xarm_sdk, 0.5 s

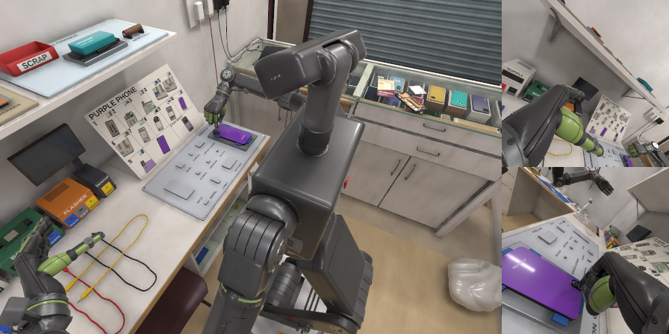R 508 -287 48, -1 29 -96, -2 96 29, 0, tips 21 44 80, 17 48 124, 6 43 74, -10 40 66, -22 39 60. L 385 375 309, 29 -94 -18, -95 -28 -11, 96, tips 15 12 123, 21 -106 124, 4 -106 125, -13 -107 122, -28 -104 102. Base. Camera -57 413 773, 33 -58 -75, -88 -48 -1
right.set_servo_cartesian([507.7, -287.1, 48.0, 162.8, 0.0, -178.6])
right.set_gripper_position(0)
right.move_thumb(21.2, 44.2, 80.2)
right.move_index(17.2, 48.2, 124.3)
right.move_middle(6.1, 43.4, 74.1)
right.move_ring(-9.6, 39.8, 66.2)
right.move_little(-22.2, 38.6, 60.0)
left.set_servo_cartesian([385.4, 374.5, 309.2, -148.4, -78.1, -104.7])
left.set_gripper_position(850)
left.move_thumb(15.0, 12.0, 123.1)
left.move_index(21.1, -105.7, 124.2)
left.move_middle(4.0, -106.2, 125.3)
left.move_ring(-12.6, -106.9, 121.5)
left.move_little(-28.2, -104.4, 102.2)
base.move(0.0, 0.0, 0.0)

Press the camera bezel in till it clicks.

right.set_servo_cartesian([505.2, -293.4, 83.8, 162.0, 1.3, -183.2])
right.move_thumb(21.2, 44.3, 80.0)
right.move_index(17.5, 46.1, 124.7)
right.move_middle(5.7, 44.0, 74.0)
right.move_ring(-9.5, 39.6, 66.8)
right.move_little(-21.9, 38.2, 60.5)
left.set_servo_cartesian([385.9, 375.0, 308.8, -148.2, -78.1, -104.9])
left.move_thumb(15.0, 11.9, 123.1)
